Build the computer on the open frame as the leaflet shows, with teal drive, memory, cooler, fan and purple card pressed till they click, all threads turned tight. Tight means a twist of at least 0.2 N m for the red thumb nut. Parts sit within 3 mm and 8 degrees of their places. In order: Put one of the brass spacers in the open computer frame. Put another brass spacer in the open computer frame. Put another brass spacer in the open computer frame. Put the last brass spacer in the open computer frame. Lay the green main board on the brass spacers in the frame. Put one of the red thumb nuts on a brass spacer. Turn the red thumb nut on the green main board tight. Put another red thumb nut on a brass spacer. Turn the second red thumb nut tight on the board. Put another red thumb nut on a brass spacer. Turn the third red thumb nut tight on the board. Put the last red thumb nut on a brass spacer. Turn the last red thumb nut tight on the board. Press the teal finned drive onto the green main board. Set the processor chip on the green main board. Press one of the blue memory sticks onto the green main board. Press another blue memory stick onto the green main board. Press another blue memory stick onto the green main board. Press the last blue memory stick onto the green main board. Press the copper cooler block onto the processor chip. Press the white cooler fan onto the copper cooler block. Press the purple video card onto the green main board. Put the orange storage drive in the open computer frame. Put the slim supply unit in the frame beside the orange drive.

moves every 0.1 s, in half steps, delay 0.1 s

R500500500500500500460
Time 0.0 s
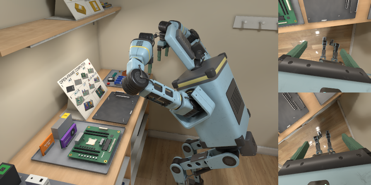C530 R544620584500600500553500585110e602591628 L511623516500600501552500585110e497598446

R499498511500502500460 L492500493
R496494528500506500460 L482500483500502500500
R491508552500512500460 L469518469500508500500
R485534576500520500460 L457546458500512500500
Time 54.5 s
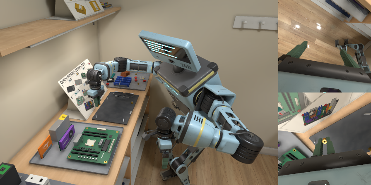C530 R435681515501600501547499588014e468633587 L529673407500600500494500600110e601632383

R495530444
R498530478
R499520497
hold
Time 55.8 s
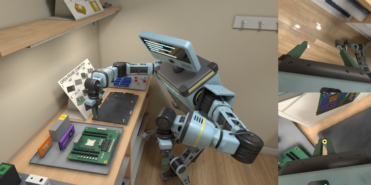C530 R434690504500600500543500590014e468638574 L529673407500600500494500600110e601632383

R500520500
R500516500
R500510500
hold
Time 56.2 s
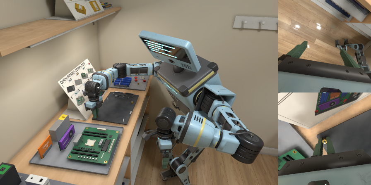C530 R434694504500600500543500590014e468640574 L529673407500600500494500600110e601632383

hold
hold
R500500500500500500510
hold
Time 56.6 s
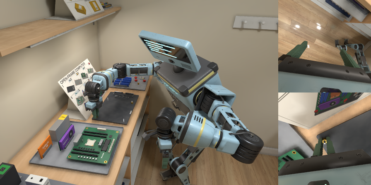C530 R434695504500600500543500590014e468640574 L529673407500600500494500600110e601632383

hold
hold
R500486500
R500464500
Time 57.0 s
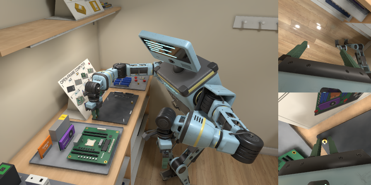C530 R434694504500600500543500590024e468640574 L529673407500600500494500600110e601632383

R503446520500502500500
R508444555500506500500
R512452589500508500500e501474597
R515470612500510500500e504482610
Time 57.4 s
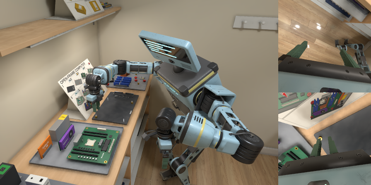C530 R435682515500600500546500589024e467634586 L529673407500600500494500600110e601632383

R517484620501514498500e513494615
R518488623501514498500e524498619
R518488623500514500500
R519490625501518498500
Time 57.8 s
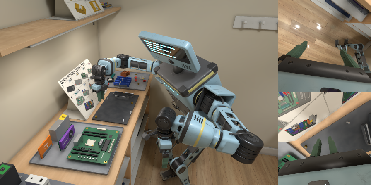C530 R438679538499600500554501584024e470633605 L529673407500600500494500600110e601632383

R518492623501518498500
R516488622500518500500
R518488623501518498500
R518488623501520498500
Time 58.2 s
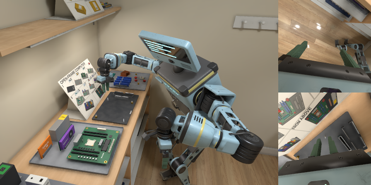C530 R443677568500600500566500575024e484635633 L529673407500600500494500600110e601632383

R516488622500520500500
R516488622501520498500
R516488622501518498500
R516488622500518500500
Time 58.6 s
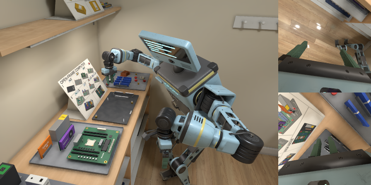C530 R446674591500600500575500566024e496636645 L529673407500600500494500600110e601632383

R517490624500518500500
R515488623501518498500
R516488622501518498500
R516488622502516501500e558512531
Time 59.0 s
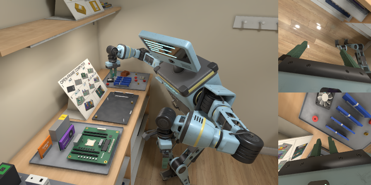C530 R450671617501600500583500555024e512637656 L529673407500600500494500600110e601632383

R516488622502514501500e552514525
R516488622500514500500e546514521
R516492619500512500500e538510514
R516500615503510499500
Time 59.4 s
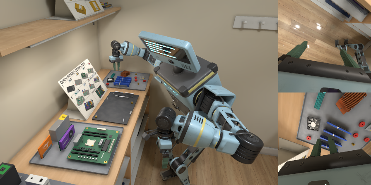C530 R454669647500600499589500545024e526640662 L529673407500600500494500600110e601632383

R511512591503508499500
R506526559
R502526529
R501514510
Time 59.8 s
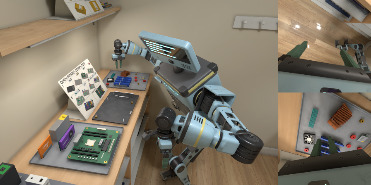C530 R456672661501600500591499542024e530641663 L529673407500600500494500600110e601632383

hold
hold
hold
B501502495
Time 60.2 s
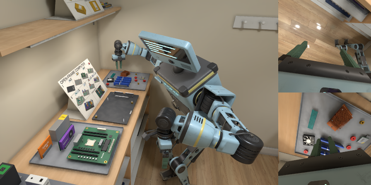C530 R456673661501600501591499542024e531641663 L529673407500600500494500600110e601632383

B504507482
B508513464
B512519449
B514522440
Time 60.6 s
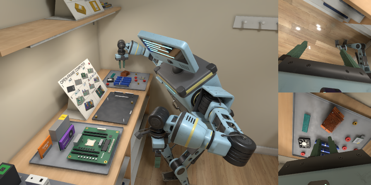C530 R466673667501600501594499535024e537641663 L519673408500600500502500600110e593632379

B514523439
B512520446
B509515459
B505509477
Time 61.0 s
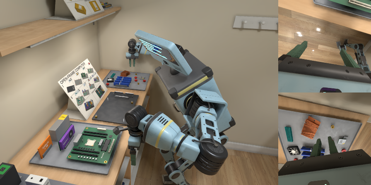C530 R488673675501600501598499519024e559641660 L497673411500600500518500598110e564632371

hold
hold
hold
hold
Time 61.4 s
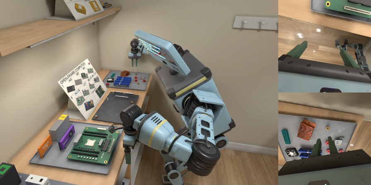C530 R492673676501600500599499516024e564641659 L494673412500600500521500598110e557632370

hold
R504514505500500500511
R510532510
R516558516
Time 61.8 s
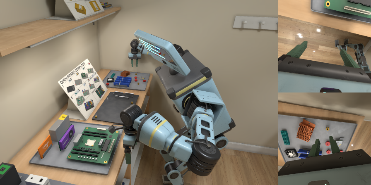C530 R492675677501600500599499516035e564641659 L494673412500600500521500598110e558632370

R518576517
R515568513
R508548507
R502524501e504506500
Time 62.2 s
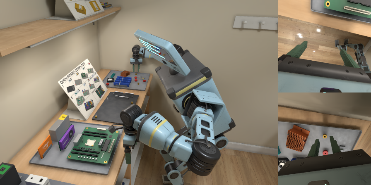C530 R496689680501600500599499516035e569641659 L494673412500600500521500598110e557632370

R500508500e504510500
Re500504500
hold
R500502500
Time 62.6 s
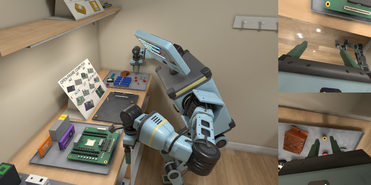C530 R496691680501600501599499516035e570642659 L494673412500600500521500598110e558632370

R500516500
R502528501
R502524501
R500512500
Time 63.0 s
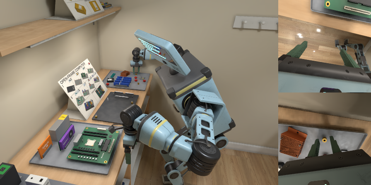C530 R496695680501600501599499516035e570642658 L494673412500600500521500598110e558632370

hold
hold
R500500500500500500466
hold
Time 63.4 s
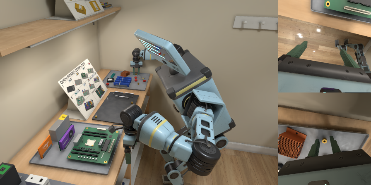C530 R496696680501600501599499516035e570642658 L494673412500600500521500598110e558632370

hold
hold
hold
hold
R500474500
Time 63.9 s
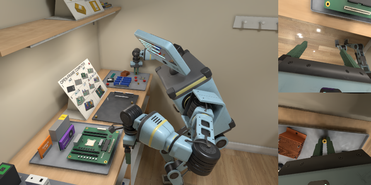C530 R496696680501600501599499516013e570642658 L494673412500600500521500598110e558632370

R498450495
R484442463500492500500
R470448428500486500500e480502503
R459466401501480498500e467502502
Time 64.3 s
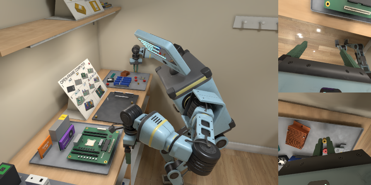C530 R494686675500600501598499520013e569641659 L494673412500600500521500598110e557632370

R453482388501476498500e458498501
R451492383500472500500
R452496381498470499500
R452496381498468499500
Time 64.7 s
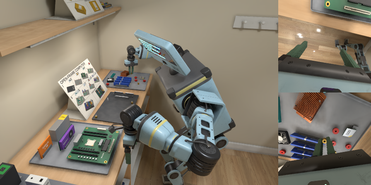C530 R483682651501600502593499538013e561641659 L494673412500600500521500598110e557632370

R451494380500466500500
R452494381499466502500
R452494381497464501500
R451496383498464499500
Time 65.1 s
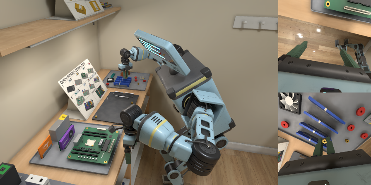C530 R473681625500600501580499560013e545639657 L494673412500600500521500598110e557632370

R451496380500464500500e401486465
R451494380499466502500e403484457
R452494381499466502500e403482448
R451496383500468500500
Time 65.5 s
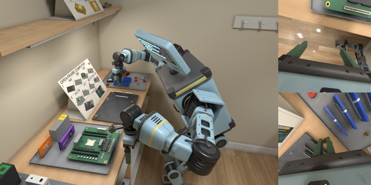C530 R462680600500600501562499579013e524636650 L494673412500600500521500598110e557632370

R450494382500470500500
R452496381498472499500
R453498384497476501500
R458510396499482502500e434496421
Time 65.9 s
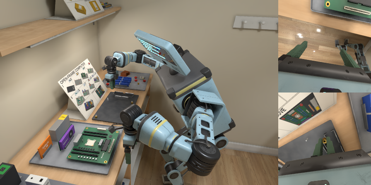C530 R451680574501600501543499590013e503634635 L494673412500600500521500598110e557632370

R464522413499486502500e451498433
R478532446
R491534479
R499520497
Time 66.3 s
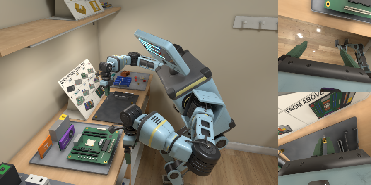C530 R445685558501600500535499594013e492634621 L494673412500600500521500598110e557632370

R502506501
hold
hold
R500506500
R502510501502500501500
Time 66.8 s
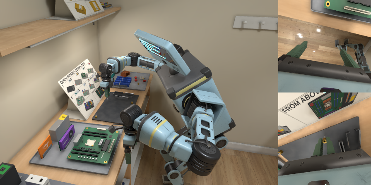C530 R445686558500600500535500594013e491635620 L494673412500600500521500598110e558632370

R502512501
R500512500
R500516500
R500520500
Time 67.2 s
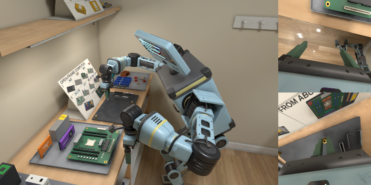C530 R445689558500600501535499594013e491636621 L494673412500600500521500598110e558632370

R500522500
R499520502
R499516502
R500510500
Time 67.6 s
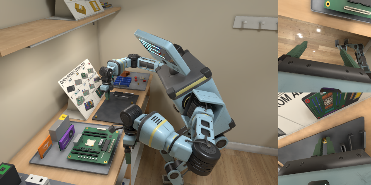C530 R445693558500600501535499594013e491638621 L494673412500600500521500598110e558632370

hold
hold
R500500500500500500511
hold
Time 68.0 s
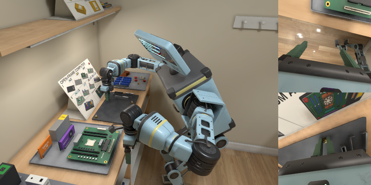C530 R445694558500600501535499594013e491639621 L494673412500600500521500598110e558632370

hold
hold
R500496500
R500476500
R504454505
